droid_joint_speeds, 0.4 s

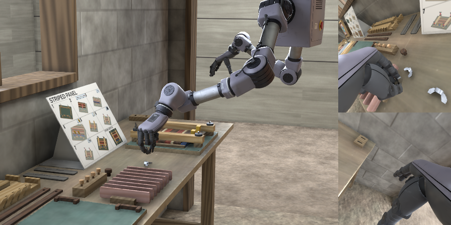R joints 6 20 122 17 -90 11, 480 -340 237, 0 0 -100, 100 0 0, 96, tips 15 -12 123, 26 105 124, 5 106 125, -16 106 122, -40 102 103. L joints -17 52 83 14 -55 79, 351 685 86, 0 1 -100, -41 -91 -1, 10, tips 15 -32 125, 21 -56 126, 5 -57 126, -11 -40 61, -27 -37 55. Torso joints 582. Base. Camera -557 2257 597, 45 -87 -20, -89 -46 1

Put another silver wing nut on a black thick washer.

[0.00, 0.01, 0.00, 0.00, 0.00, 0.00, 0.00, 0.000, 0.000, 0.000, 0.000, 0.000, 0.000, 0.000, 0.000, 0.000, 0.000, 0.000, 0.000, 0.000, 0.000, 0.000, -0.82, 0.71, 0.60, 0.17, 0.77, -0.09, 1.00, 0.000, 0.000, 0.000, 0.000, 0.000, 0.000, 0.000, 0.000, 0.000, 0.000, -0.003, -0.007, 0.000, -0.003, -0.004, 0.000, 0.000, 0.000, 0.000]
